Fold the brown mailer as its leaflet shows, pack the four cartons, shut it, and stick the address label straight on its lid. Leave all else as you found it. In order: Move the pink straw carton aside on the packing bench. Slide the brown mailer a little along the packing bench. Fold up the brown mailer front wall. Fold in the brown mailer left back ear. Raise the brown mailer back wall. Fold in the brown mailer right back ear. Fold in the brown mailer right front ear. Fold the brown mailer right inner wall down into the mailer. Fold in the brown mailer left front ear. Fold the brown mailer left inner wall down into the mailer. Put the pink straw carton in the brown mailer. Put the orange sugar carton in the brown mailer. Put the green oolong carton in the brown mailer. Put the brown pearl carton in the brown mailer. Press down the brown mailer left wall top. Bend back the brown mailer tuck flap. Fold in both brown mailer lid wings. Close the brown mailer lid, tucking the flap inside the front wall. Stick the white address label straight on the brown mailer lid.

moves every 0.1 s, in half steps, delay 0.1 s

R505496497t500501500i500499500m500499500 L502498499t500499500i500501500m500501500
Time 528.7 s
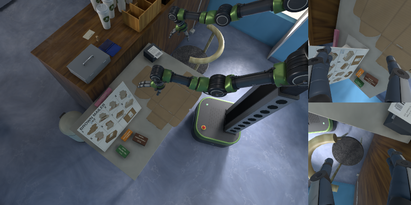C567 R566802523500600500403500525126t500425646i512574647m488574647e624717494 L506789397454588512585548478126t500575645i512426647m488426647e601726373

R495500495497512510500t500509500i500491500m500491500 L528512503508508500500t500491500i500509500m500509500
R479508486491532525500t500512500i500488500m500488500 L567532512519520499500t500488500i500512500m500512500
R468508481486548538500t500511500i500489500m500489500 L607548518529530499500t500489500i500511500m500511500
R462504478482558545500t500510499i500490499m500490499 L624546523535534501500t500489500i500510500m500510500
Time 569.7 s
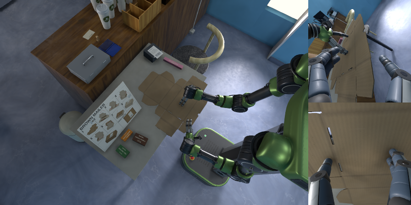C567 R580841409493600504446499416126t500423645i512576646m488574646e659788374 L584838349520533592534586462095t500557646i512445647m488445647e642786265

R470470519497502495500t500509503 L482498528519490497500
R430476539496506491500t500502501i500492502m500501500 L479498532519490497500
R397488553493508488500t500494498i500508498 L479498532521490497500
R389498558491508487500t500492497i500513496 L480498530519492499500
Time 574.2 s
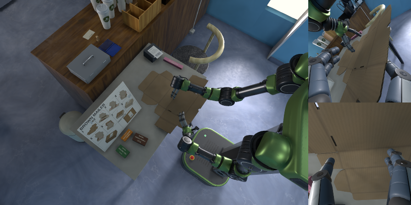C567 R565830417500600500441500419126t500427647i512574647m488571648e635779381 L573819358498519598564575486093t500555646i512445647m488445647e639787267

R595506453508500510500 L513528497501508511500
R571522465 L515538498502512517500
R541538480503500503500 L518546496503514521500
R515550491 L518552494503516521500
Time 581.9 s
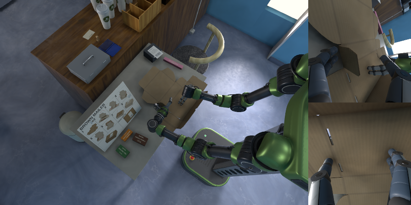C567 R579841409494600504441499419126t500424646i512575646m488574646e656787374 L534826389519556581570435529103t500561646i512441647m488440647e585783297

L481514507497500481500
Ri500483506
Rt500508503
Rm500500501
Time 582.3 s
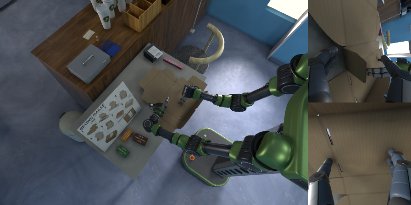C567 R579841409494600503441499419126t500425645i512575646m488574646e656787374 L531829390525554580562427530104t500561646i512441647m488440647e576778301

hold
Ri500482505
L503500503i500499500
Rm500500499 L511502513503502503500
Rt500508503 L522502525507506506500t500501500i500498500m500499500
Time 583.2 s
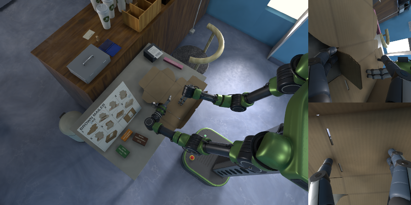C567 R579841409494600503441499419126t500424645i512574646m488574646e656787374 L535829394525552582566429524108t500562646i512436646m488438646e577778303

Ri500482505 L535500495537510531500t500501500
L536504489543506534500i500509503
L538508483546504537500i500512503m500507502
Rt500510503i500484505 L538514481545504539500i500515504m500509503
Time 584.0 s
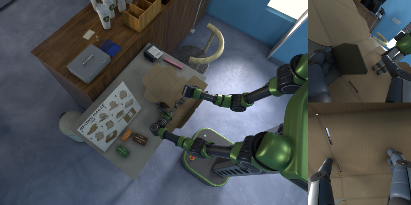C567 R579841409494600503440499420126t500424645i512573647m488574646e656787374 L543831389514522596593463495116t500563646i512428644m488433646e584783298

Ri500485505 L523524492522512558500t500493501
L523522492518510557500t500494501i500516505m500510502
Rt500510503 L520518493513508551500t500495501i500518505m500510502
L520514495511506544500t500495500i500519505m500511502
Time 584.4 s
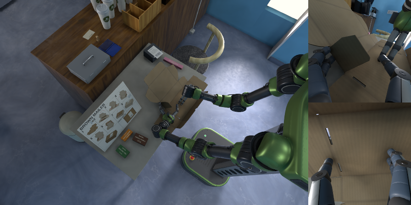C567 R579841410494600503440499420126t500425646i512573647m488574646e656787374 L546835387512514598599497489109t500556647i512426643m488435646e586783297

L522510495505504535500t500495500i500520505m500512502
L521506497503500528500t500495500i500521505m500513502
R505518497502498499500i500485505 L521504497500498523500t500494500i500522505m500515502
L523504498498496522500t500495500i500522504m500516502
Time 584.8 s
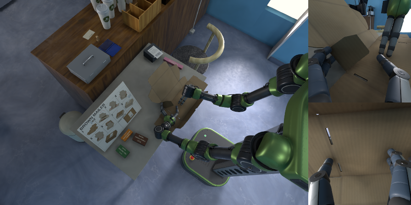C567 R579841410494600503441499420126t500425645i512573647m488574646e657787374 L548837386509511599597520489102t500550647i512428644m488435646e591786294

R504518499 L523504498497496520500t500495500
L523506498497496518500t500496500i500523505m500517502
Ri500487504 L521516499496500514500t500496500m500518502
L518526501497502510500
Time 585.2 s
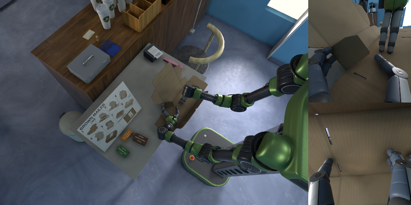C567 R580841409494600503441498419126t500425645i512572647m488574646e657788374 L549837385502512599595531494095t500544647i512429644m488436646e597788290

Rt500509503 L516524502t500501500i500520504m500515502
Rt500508504i500488504 Lt500501500i500522504m500516502
Lt500501500i500523504m500517502
Lt500499500i500524504m500518502
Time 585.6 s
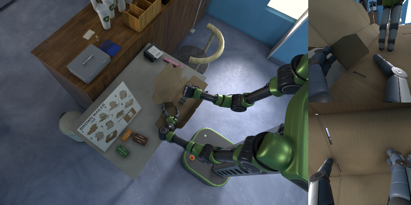C567 R580841409493600503441499419126t500425645i512572647m488574646e657787374 L549838385501511599594535495093t500542647i512428644m488435646e598788290

Ri500489503 Li500525504m500519502
Rt500508503 L516520500t500498499m500520502
Ri500490503 L526520503t500497499i500527504
Rt500508502 L538520504t500496500i500527505m500521503
L551518503t500496500i500528505m500522502
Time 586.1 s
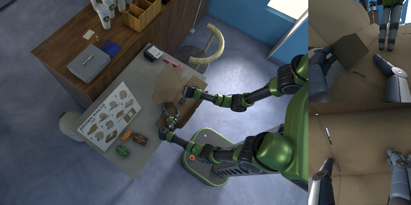C567 R580841409494600503441499419126t500425646i512572647m488574646e657787374 L550839385501512599594535495091t500540647i512428644m488436646e598788290

Ri500491503 L557518505498506499500i500530505m500524503
L546516506t500492496i500532499m500536500
Rt500507502i500493503 L526514505t500489495i500524497m500531498
Rt500506502 Lt500486495i500522496m500526496
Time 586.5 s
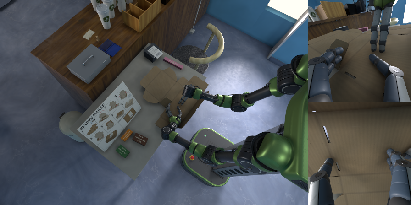C567 R580841409494600503441499419126t500427646i512572647m488574646e657787374 L556839385503513599594534493057t500530646i512457648m488454648e602789288

Rt500505502 Lt500485495i500520496m500521496
Rt500504502i500492503 Lt500513504i500499501m500498501
Lt500520505
Rt500504502i500493502 Lt500524506
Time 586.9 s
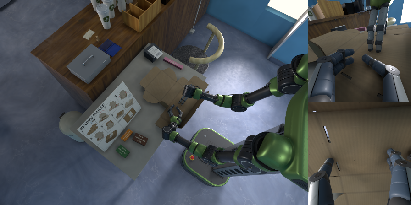C567 R580841409493600503441499419126t500427646i512572647m488574646e657787374 L557840385504514599594533491018t500515641i512479644m488480644e602789288

Ri500494502 Lt500518502
Rt500503502 Lt500514500
R499500502500500500500 L499500502500500500500
Ri500495502
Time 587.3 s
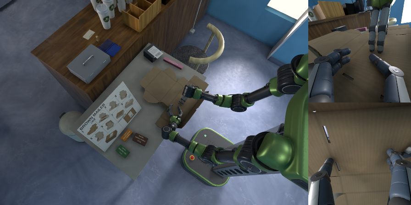C567 R580841409494600503441499419126t500426646i512572647m488574646e657787374 L556839386504513599594534492045t500532647i512471646m488470646e602789288

R499502502t500503501 L502502501
Ri500498501 Lt500504500
Rt500502500 Lt500502500
Ri500499500 Lt500500499
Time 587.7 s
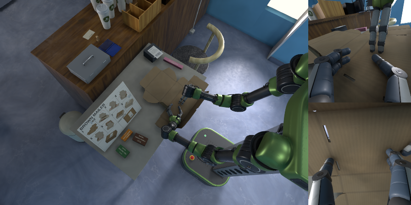C567 R580841410494600503441499419126t500427647i512571648m488574646e657788374 L556839386505514599594533491051t500538646i512471646m488470646e602789289

Rt500501500 Lt500499500
Ri500500499 Lt500498500
Ri500501500 Lt500498500
Rt500500501i500501500 L503502497t500501500i500499500
R502512501t500500501i500501500 L508488484498498501500t500496499i500501500m500502500
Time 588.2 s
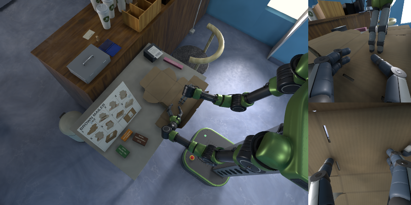C567 R580841410494600503441499419126t500426646i512572647m488574646e657788374 L556839386504514599594533491048t500535646i512471646m488470646e602789288

R502524501t500499500i500502500 L516472465494496500500t500499500i500495500m500496500
R502526499i500502499 L504460447491494495500
R502526499t500500499 L483460438489492489500t500501500
Ri500502499 L463462436488490482500t500504500i500495500m500495500
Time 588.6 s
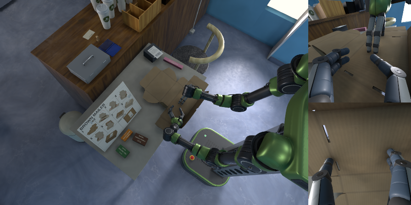C567 R579841410493600503441499419126t500425646i512572647m488574646e657787374 L558834380502518598595531492050t500534646i512467646m488467646e608790284

L454468438489490478500t500503500i500498500m500497500
L452472446490490475500t500506500i500495500m500494500
Ri500502500 L456480457489490470500t500502500i500498500m500497500
L457488474491490464500t500506500i500494500m500494500
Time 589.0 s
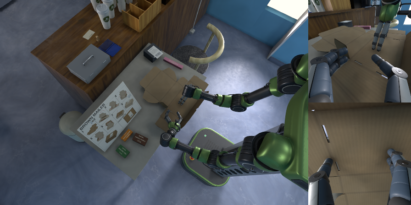C567 R579841410493600503441498419126t500425645i512573647m488574646e656787374 L550829369499524597598518496059t500539646i512463646m488463646e609790282

Rt500501501 L458496487490490460500t500502500i500497500m500498500
L458502495490490458500t500507500i500493500m500493500
L459504497491490456500t500502500i500497500m500498500
L459506497491490456500t500507500i500493500m500493500
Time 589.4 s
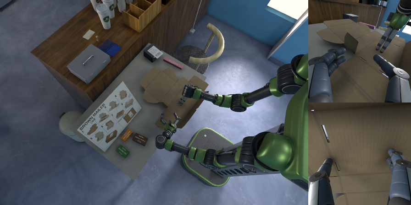C567 R579841410494600503441499419126t500425645i512575647m488574646e656787374 L543828366500530595600495502068t500543646i512458646m488458646e604790283

L459504497491488456500t500502500i500498500m500498500
L459504499491488456500t500508500i500492500m500492500
L460504502491490454500t500502500i500498500m500497500
L458500511488490451500t500510500i500490500m500490500
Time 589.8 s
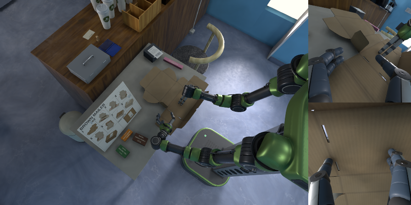C567 R579841410494600503441499419126t500424645i512575647m488574646e656787374 L536829366502535594595469509080t500549646i512452646m488452646e596788285

L455492523483490446500t500502500i500497500m500497500
L452486539477488440500t500509500i500490500m500491500
L451480553474488435500
Rt500502501i500499500 L455480560472490435500m500494500
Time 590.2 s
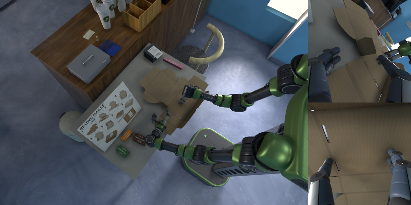C567 R579841409494600503441499419126t500424645i512575647m488574646e656787374 L528828370510543590579441519094t500556646i512445647m488445647e586785289

L460482564473490437500
L476496566478494449500t500503500i500498500m500498500
L495510565485496463500i500498500m500498500
L512518563492500477500m500498500
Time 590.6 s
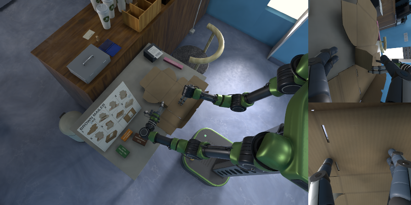C567 R579841409494600503441499419126t500424645i512575646m488574646e656787374 L522826380522550584553422533103t500561646i512441647m488441647e574779296

L521518560495500486500
L525512554498500491500
L529508547
L530502543
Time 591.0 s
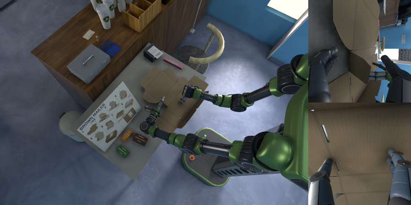C567 R579841409494600503441499419126t500424645i512575646m488574646e656787374 L526829390527550582545418535105t500562646i512440647m488440647e570774303

L533502540
Rt500503502 L535500538501502502500
Ri500498502 L536498535505502505500m500499500
L538496527510506511500
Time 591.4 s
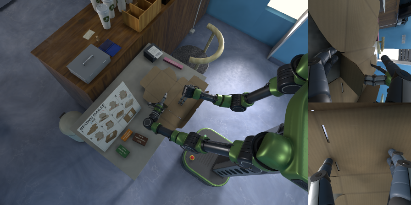C567 R579841409494600503441499419126t500424646i512575646m488574646e656787374 L531829397527550582546418535105t500562646i512439647m488440647e572775305

L537494516514508516500t500501500i500499500m500499500
Rt500503501 L534494503520512524500
L532496490525514529500m500499500
L531496483527514532500
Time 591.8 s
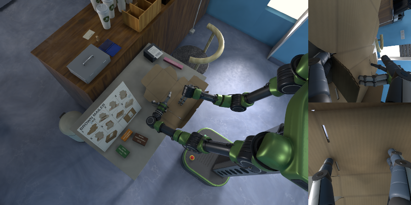C567 R579841410494600503441499419126t500425646i512575647m488574646e656787374 L537828399526545585556421525108t500563646i512437646m488438647e576777305

L530496479528514534500t500501500
Rt500503501i500497501 L531502477529512539500
L534510474532508544500i500502501
L536518472535504547500
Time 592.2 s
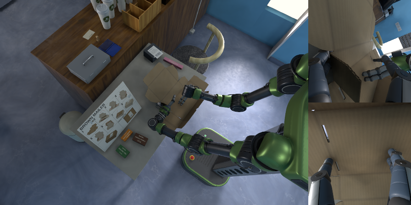C567 R579841410494600503441499419126t500425646i512575647m488574646e656787374 L542828396524536590573432507110t500563646i512436646m488437646e579779303

Rt500503501i500497501 L536524472536504551500i500503501
Ri500497500 L529524477533504554500i500505501
L524524481528506557500t500499500i500503501m500501500
Ri500496501 L519524484524508558500t500497501i500505502m500503501
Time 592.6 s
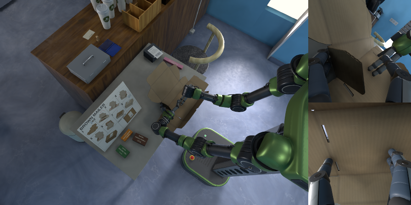C567 R579841410494600503441499419126t500424645i512575646m488574646e656787374 L547831391517522596590458493111t500564646i512434646m488437647e584782299

Rm500500501 L516524486521508560500t500492501i500509502m500507501
L514524487519508559500t500487502i500514503m500510502
L513524489518506558500t500482501i500519503m500513501
Ri500495503 L513520489515504552500t500483501i500520503m500513501
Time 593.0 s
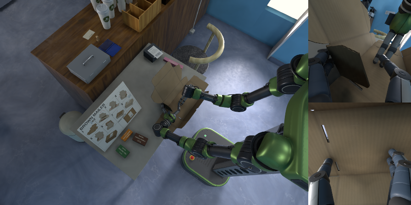C567 R579841409494600503441499419126t500424645i512575645m488574647e656787374 L550835389516514598599493485097t500554647i512435646m488445648e586783298

Rt500504502m500499500 L515518490511502544500t500492500i500516502m500507500
L515514491507498537500t500512498i500506500m500492498
L514510493502494530500t500513498i500508500m500492498
L514506493500492523500t500510498i500508499
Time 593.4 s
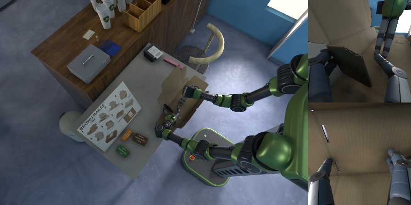C567 R579841409494600503441499419126t500424645i512574646m488574647e656787374 L551837387513511599597519485088t500549647i512439646m488449648e590785295

L512504493499492520500t500501499i500504500m500501499
Ri500495502 L510504492499492518500t500495500i500506501m500505500
L510504494499492518500t500482500i500515503m500514501
Rt500505502 L507512496500492515500t500472497i500524502m500522500
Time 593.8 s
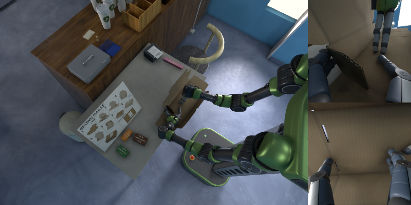C567 R579841409494600503441499419126t500424645i512575646m488574647e656787374 L553838386508512599595531489090t500551646i512441646m488448646e596787291

L507522498t500504500i500507501m500499500
L509524498t500513500i500505500
Ri500494502 L511522499t500521500i500505500m500493499
Lt500519499
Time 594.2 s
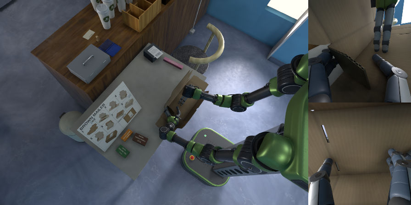C567 R579841409494600503442499419126t500424645i512575646m488574647e656787374 L552839385505512599593535491075t500540646i512445646m488450647e598788290

Ri500494503 Lt500521498i500507500m500499500
Lt500522497i500507500
Rt500505503 Lt500524496i500507500
Lt500525496
Lt500525496i500506501
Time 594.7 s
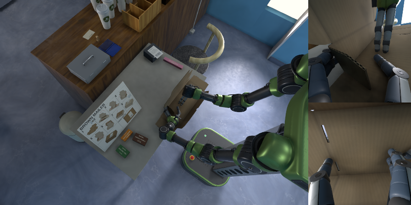C567 R579841409494600503442499419126t500424645i512574647m488574647e656787374 L552839386505512599594534492079t500544646i512448646m488448647e598788290

Rt500506502i500494502 Lt500525495i500506501
Rm500498500 Lt500526495i500506501
R507506506499500502500t500506500i500493500m500495500 Lt500526494
R510478509499498504500i500494500 Lt500526494
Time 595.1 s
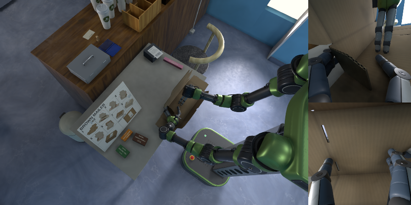C567 R579841409494600503442499419126t500425646i512574647m488573647e656787374 L552838386504511599594534492082t500548646i512449646m488449647e598788290

R527456530499488512500m500495500 Lt500527494
R548442554500478525500t500505500i500495500m500496500
R562448579498472531500t500504500i500495500m500496500 Lt500526495
R560462595494470531500t500504500m500497500
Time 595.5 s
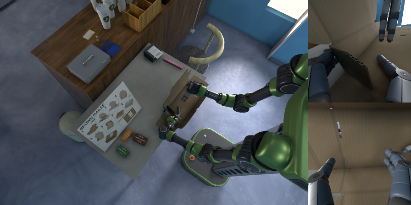C567 R584835415485599502449494414117t500432646i512567647m488566647e663789374 L552838386505511599594533492085t500551645i512450646m488449647e598788290

R546478605488472528500t500502500i500499500 Lt500525495
R532490612483472526500t500500499
R507494599474468528500t500501500i500499500m500499500 Li500503501
R476490581467460531500t500500499i500500499m500500499
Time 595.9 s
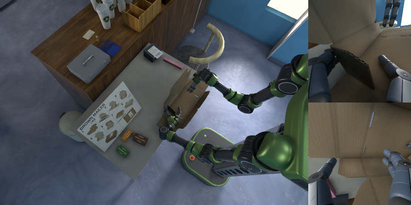C567 R591831433469595489467479408112t500434646i512564647m488564647e672790374 L552838386505511599594532492088t500554645i512451647m488449647e598788290

R462484533461458529500t500503501i500499500m500499500 Lt500521495i500502500
R467478485458462524500t500501500
R490480444463480515500 Lt500520495i500502500
R516484424473502509500 Li500502500
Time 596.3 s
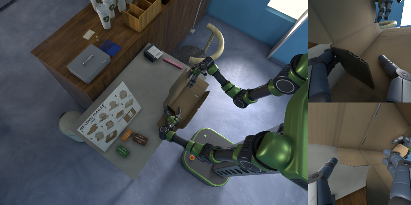C567 R586828436461583460493454411110t500436646i512563647m488563647e666789382 L552838386505511599594532492088t500555645i512450647m488449647e598788290

R525490414481520503500 Lt500519496
R520492408485532502500 Li500502500
R499494409487534503500 Lt500518496
R478496413488534505500m500501500 Li500502500
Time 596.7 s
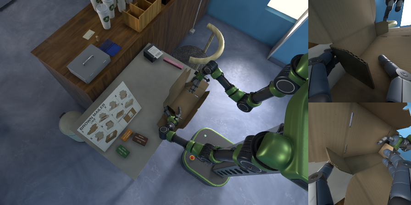C567 R589826422453577456485444419111t500434645i512563647m488563647e673790376 L553838386505511599594532492088t500554645i512450647m488449647e598788290

R452496425488532507500 Lt500518496
R433496441485530509500
R420496464485528510500t500502501 Lt500517497i500502500
R413496485487526511500
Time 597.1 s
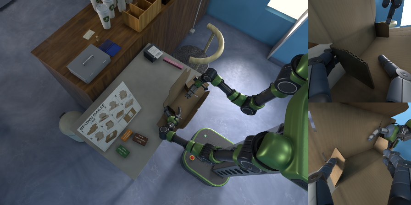C567 R580825409442572461472438427112t500434645i512563647m488564647e677790371 L553838386505511599594532492088t500554645i512449647m488449647e598788290

R430498498489520510500
R458498503t500502500 Lt500517497i500502500
Lt500516497
R498498501
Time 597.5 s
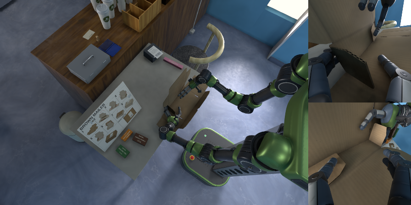C567 R569824409435567463467432434110t500436646i512563647m488564647e672790373 L553838386505511599594532491088t500554645i512448647m488449647e598788290

Lt500506499i500502500m500501500
Lt500497500i500505500m500504500
R522498504498506499500 Lt500492500i500507500m500507500
R554498508497514495500i500501500 Lt500495500m500505500
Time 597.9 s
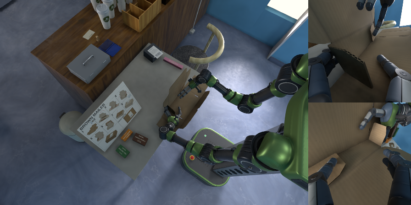C567 R569824409435566463467432435111t500435645i512563647m488564647e672790374 L553839386506511599594531491085t500550646i512446646m488450647e598788290

R585498516494520492500 Lt500499500i500506501m500501500
R599496524494524490500 Lt500502500i500504501m500498500
R603494532494522490500t500499500 Lt500503500m500497500
R606496537497520489500 Lt500504500i500504500
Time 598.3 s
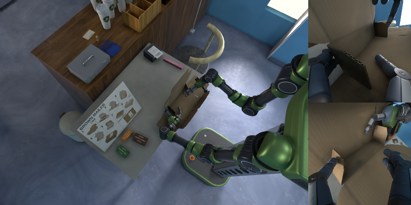C567 R583823412434568469457432441110t500437645i512564647m488564647e679791369 L554839385506512599594532491080t500547646i512446646m488453647e598788290

R608500537497514489500 Lt500505500i500503500m500498500
R611504536499508487500t500499500 Lm500498500
R614506532499504487500
R613506528499502487500 Li500503501
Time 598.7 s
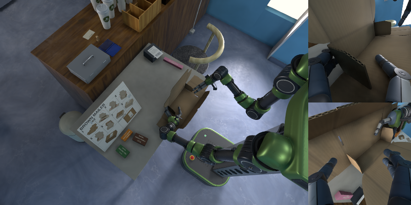C567 R602823418436572474448434446111t500435645i512564647m488564647e686790363 L554839385506512599594532491082t500547646i512446646m488451647e598788290

R607510504497500489500 Lt500505500
R595516469492496490500
R566516447489496493500
R532512442488500497500
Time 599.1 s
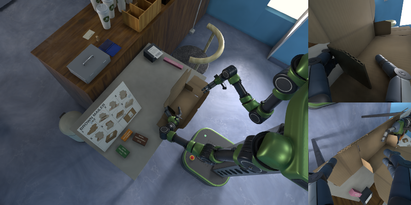C567 R620825417440575471444435448112t500435645i512564647m488564647e689789355 L554839385506512599594532491082t500547646i512445646m488450647e598788290

R486502453489508503500
R449496466489516510500 Lm500499500
R428486491493520513500
R423480519494522513500
